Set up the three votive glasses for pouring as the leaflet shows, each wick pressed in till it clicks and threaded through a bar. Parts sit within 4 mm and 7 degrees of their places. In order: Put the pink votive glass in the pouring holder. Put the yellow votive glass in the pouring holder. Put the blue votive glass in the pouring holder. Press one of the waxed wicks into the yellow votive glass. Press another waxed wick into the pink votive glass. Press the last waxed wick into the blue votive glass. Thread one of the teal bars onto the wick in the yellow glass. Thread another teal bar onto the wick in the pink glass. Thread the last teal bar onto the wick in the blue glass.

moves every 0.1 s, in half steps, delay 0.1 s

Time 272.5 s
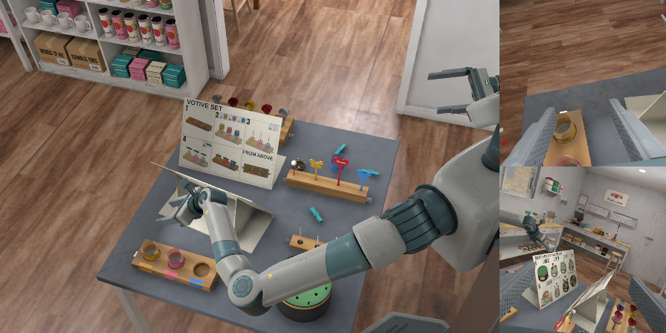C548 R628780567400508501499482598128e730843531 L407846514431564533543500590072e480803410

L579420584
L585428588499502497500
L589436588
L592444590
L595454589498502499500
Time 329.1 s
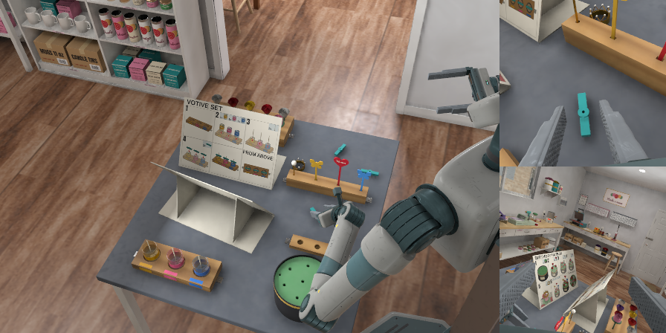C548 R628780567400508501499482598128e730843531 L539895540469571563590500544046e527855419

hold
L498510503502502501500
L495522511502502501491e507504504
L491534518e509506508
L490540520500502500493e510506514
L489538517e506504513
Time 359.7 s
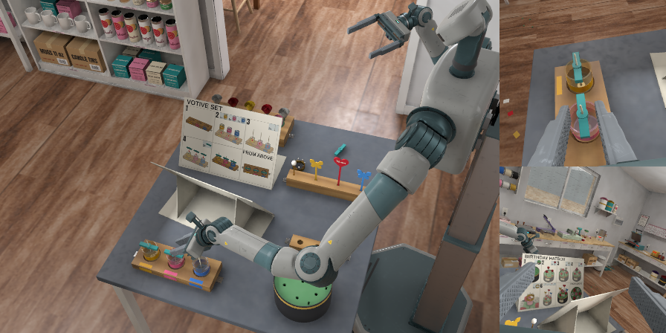C548 R580780639411508456455482587128e687843654 L411876493434571525536500593034e525812431

L556382528500530500500
L556382546499534497500
L559386565499534497500e492440474
L560392577499534497500e492458486
L567402586500534500500
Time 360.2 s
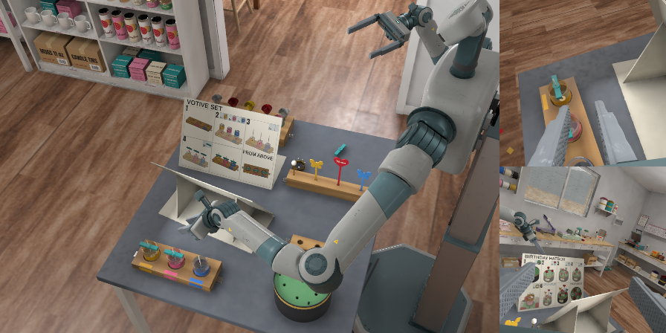C548 R580780639411508456455482587128e687843654 L424850503442571540557501582034e526795418

L573410592500536500500
L580422594500534500500
L587432599500534500500
L593444600501534498500
L598454600499534497500
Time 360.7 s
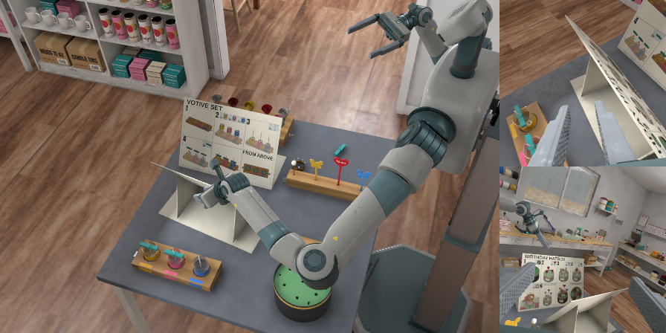C548 R580780639411508456455482587128e687843654 L439835521452571551574502568034e524791419

L602462598498532499500
L606470599500532500500
L610478596500532500500
L612484593501532498505
L614492589499532497500
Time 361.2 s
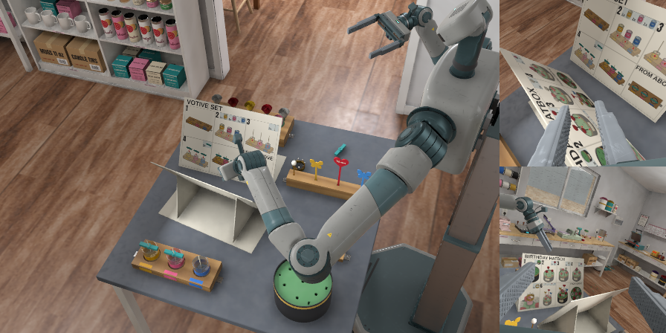C548 R580780639411508456455482587128e687843654 L461829542465572560587502548034e520793424

L615496588498532499500
L618502587500532500500e481542554
L617506584500532500500
L618512583500530500500
L619516581498530499500
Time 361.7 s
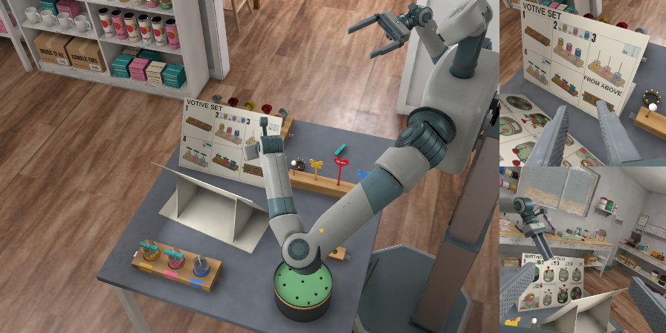C548 R580780639411508456455482587128e687843654 L488829563482573566597502525039e515802437

L620520579498530499500
L620524576499530497500
L619530574501530498500e495552577
L620532572500530500505e498554579
L619536569500530500500
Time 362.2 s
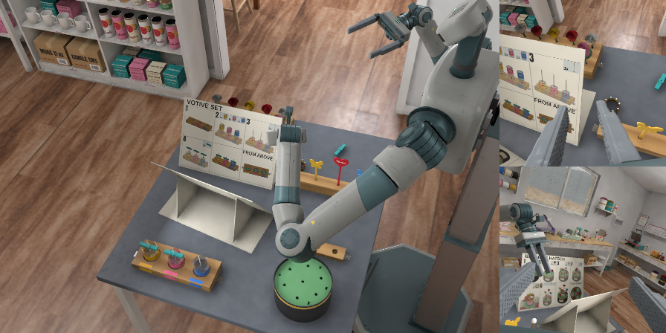C548 R580780639411508456455482587128e687843654 L510834578495573568600501505039e512810449

L619538569500530500500e498542583
L618542568498530499500e493530580
L616546567498528499500e490520581
L614550566498528499500e488514580
L613554565500528500503e490508581
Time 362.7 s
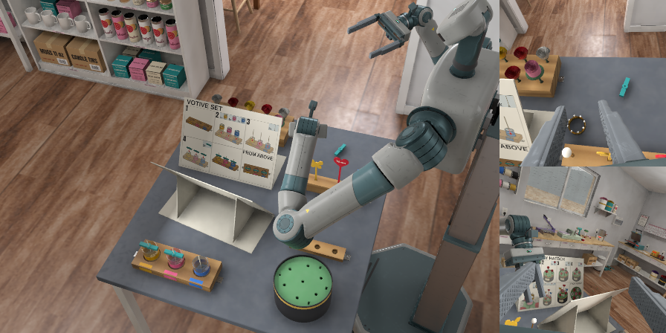C548 R580780639411508456455482587128e687843654 L535844593510574567599501484044e512819467

L610558561500528500500e489502583
L609562560500528500500e487496586
L604570560500528500500e486488590
L599576561499528497500e485480597
L590584560499528497500e482466602
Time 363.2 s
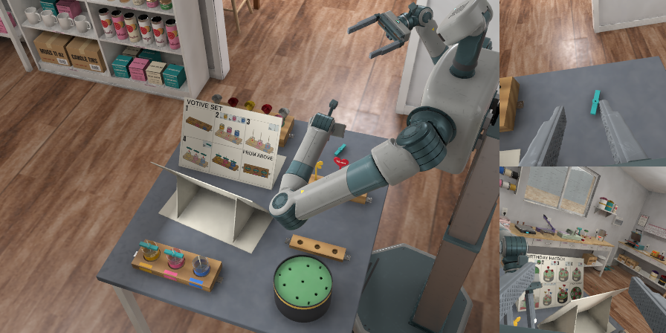C548 R580780639411508456455482587128e687843654 L559857607524574563593501464047e509819485

L579592558498528499500e479452609
L558602555500526500500e473424620
L533610549500526500500e473400634
L504610540500524500500e477376643
L481604531500522500500e493364656
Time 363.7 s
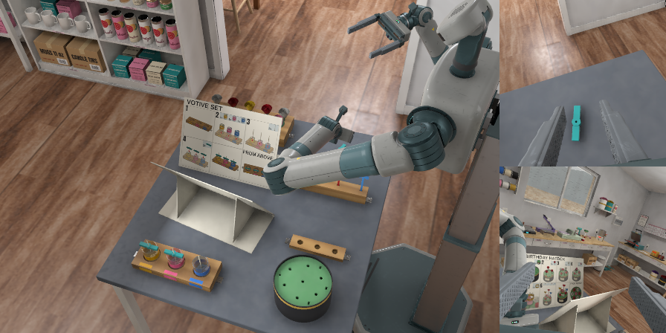C548 R580780640411508456455482587128e687843654 L573879620537574556584500445047e505808510

L472582523500516500500e509382642
L476560516499512502500
L488534509
L496514502499504502500
hold
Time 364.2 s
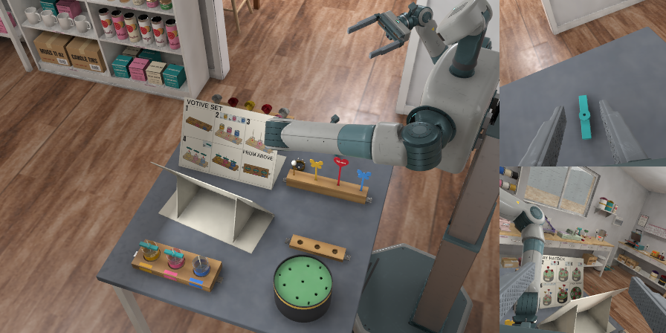C548 R580780640411508456455482587128e687843654 L569894625542574552578500437047e506788536

hold
hold
hold
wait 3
L501498494
hold
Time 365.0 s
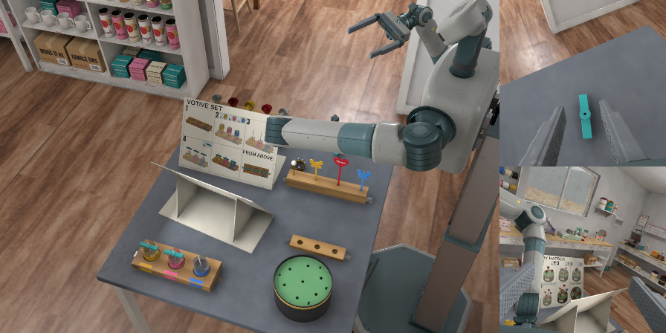C548 R580780640411508456455482587128e687843654 L569895625542574552577500437047e507786538

hold
hold
L506510501
L509524505500502500491
L514538511
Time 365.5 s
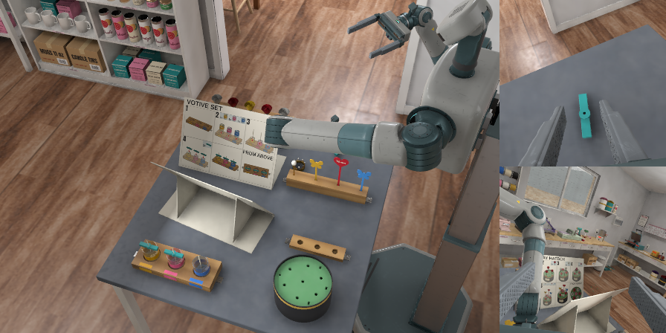C548 R580780640411508456455482587128e687843654 L569895625542574552577500437047e507787537

L515542514502502501492
L516540512
L513532510
L507518504
L504508500500500500500
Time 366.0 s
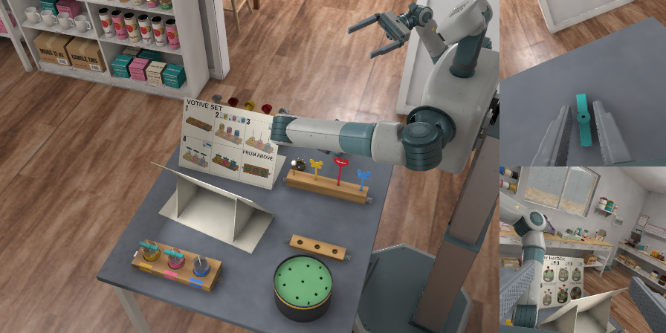C548 R580780640411508456455482587128e687843654 L572904628543574551576500436030e512792544

hold
L501498498500500500470
hold
hold
hold
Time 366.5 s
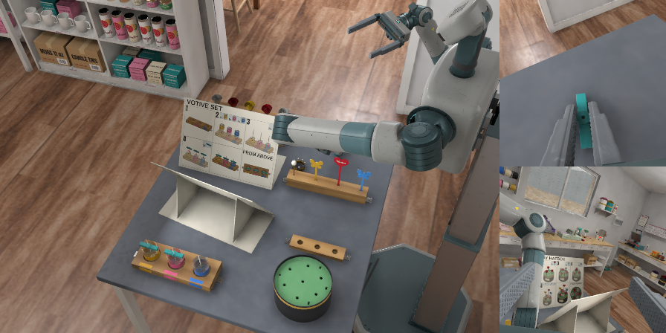C548 R580780640411508456455482587128e687843654 L572905628543574551576500436017e512792545

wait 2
L500480496500498500500
L497458493500494500500e481490477
L482432484500484500500e459496433
L461410471500472500500e447498399
L441398459501464498500e443506368
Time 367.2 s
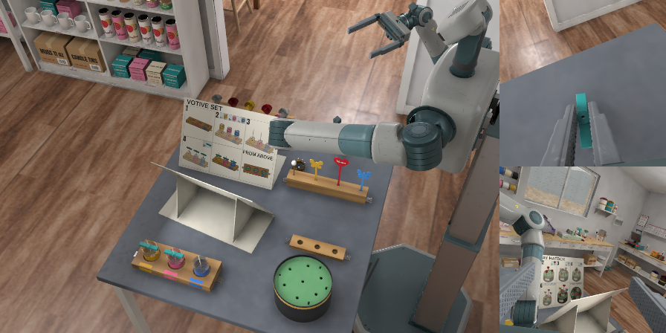C548 R580780640411508456455482587128e687843654 L571897627540575553580500440017e509792539

L425394451503460499500e448504360
L417398444503458499500e458502363
L415404440502458501500e465494370
L412408436500458500500e473486377
L410412433500460500500e478478383
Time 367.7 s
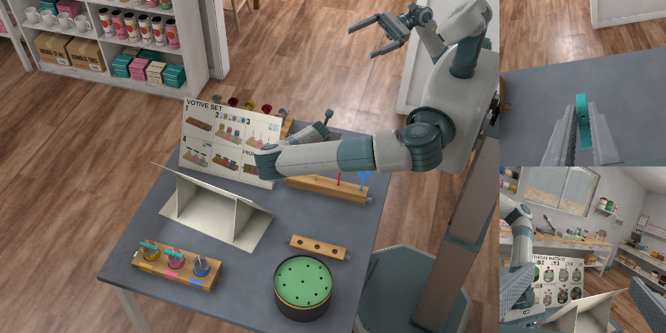C548 R580780639411508456455482587128e687843654 L554876616522574563594500466017e498792510

L408414429501460498500
L407418426500462500500
L406420423500462500500e492466391
L407424422500462500500e499472391
L407428419500462500500e504470392
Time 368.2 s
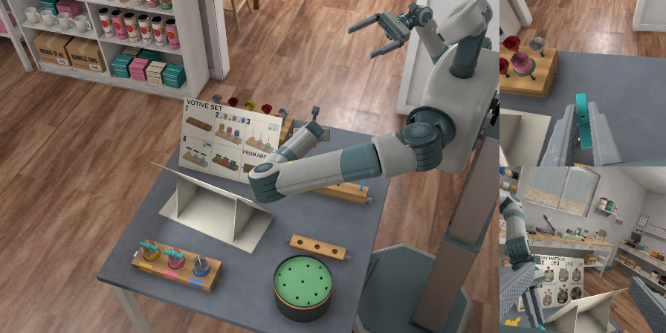C548 R580780639411508456455482587128e687843654 L534858601504574567600500495017e495786485

L406430416500464500500
L404434415500464500500
L405436413500466500500
L405440411500466500500
L404442408500466500500
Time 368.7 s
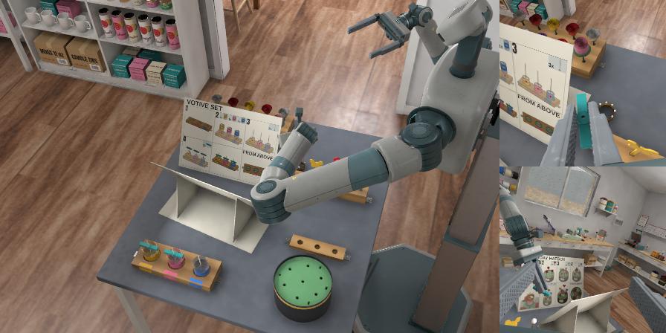C548 R580780639411508456455482587128e687843654 L513844583486574566598499522017e496778462

L404448405500466500500
L404452405499466502500
L405456403499468502500
L404460401499468502500
L403466398500470500500
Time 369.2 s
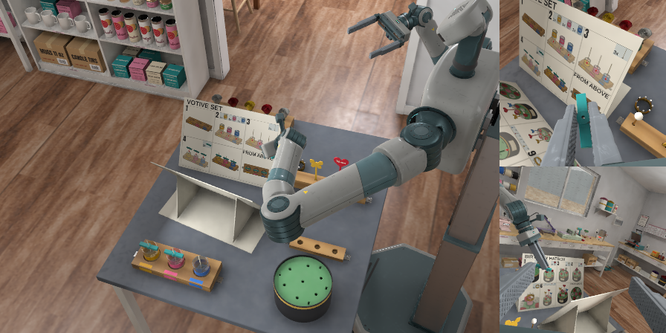C548 R580780639411508456455482587128e687843654 L492833563470574560589500545017e503769441

L404470396500470500500
L405478394500470500500
L406484393500470500500
L407492391500472500500
L407498391499472502500
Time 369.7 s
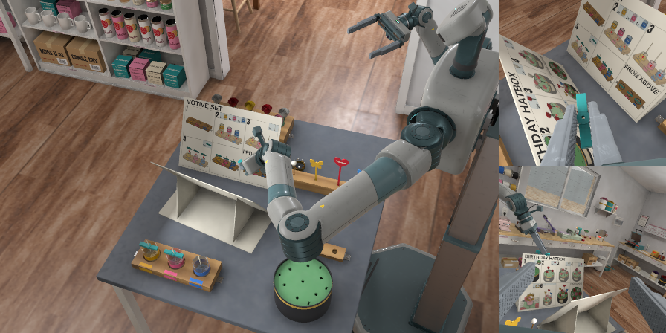C548 R580780639411508456455482587128e687843654 L469829538457574551576499565017e515764422

L409506389499472502500
L411516389499472502500
L413526390499474502500
L416536392500474500500
L421548395500476500500
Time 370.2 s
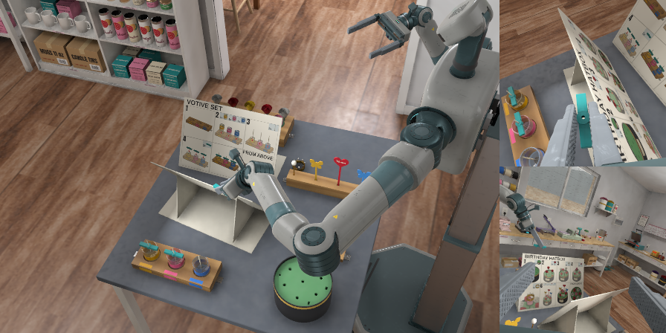C548 R580780639411508456455482587128e687843654 L452832517449574543563499577017e522764414

L426558395499476502500
L432570401499476502500
L437580407499476502500
L444594419499478502500e487516513
L453604428499478502500
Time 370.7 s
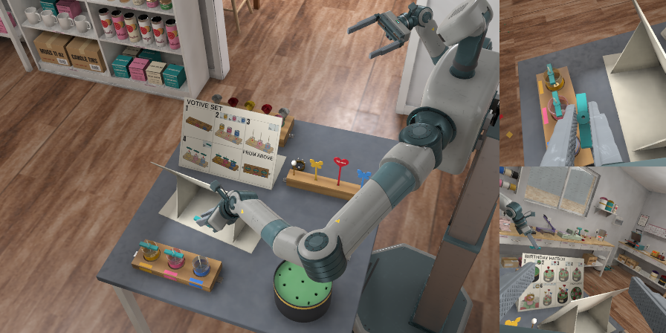C548 R580780639411508456455482587128e687843654 L436847496442574533549499587017e525766411

L465610443499480502500
L477608457500482500500
L487590475500486500500
L496566488500490500500
L500536496
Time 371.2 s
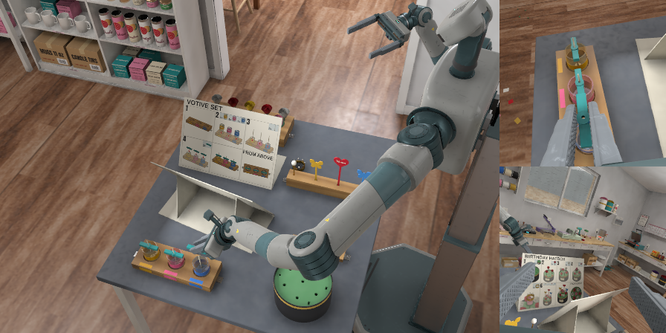C548 R579780639411508456455482587128e687843654 L429870486438574525537499593017e520774417

hold
hold
hold
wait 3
L503496502
L504496505
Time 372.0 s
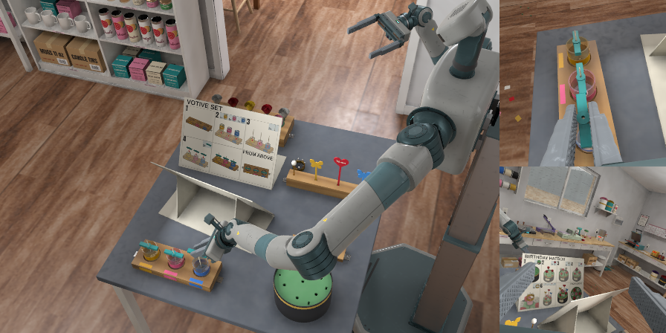C548 R580780639411508456455482587128e687843654 L429872485438574524536499593017e520775418

hold
hold
hold
L503506499499500502500
L503516499
L503524499
